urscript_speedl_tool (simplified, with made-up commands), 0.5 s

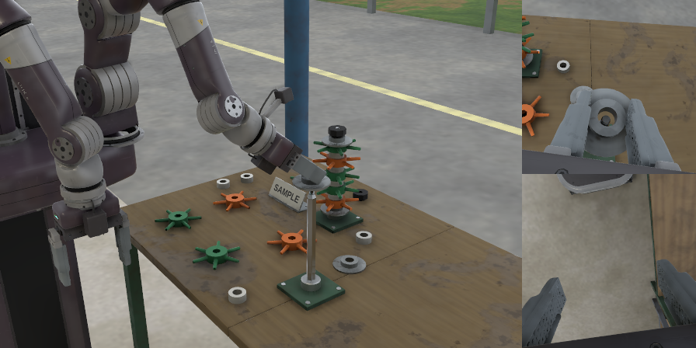R -291 552 886, 0 100 0, 82 0 57, 94. L 83 464 1061, 71 64 31, 40 0 -91, 37. Base. Camera 731, -1 40 91, 100 2 0

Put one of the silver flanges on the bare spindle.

right: speedl(in_tool([0.000, 0.000, 0.000, 0.00, 0.00, 0.00]), a=5)
right: rq_move(0)
left: speedl(in_tool([-0.098, 0.001, 0.081, 0.00, 0.00, 0.00]), a=5)
left: rq_move(182)
set_base([0.000, 0.000, 0.000])
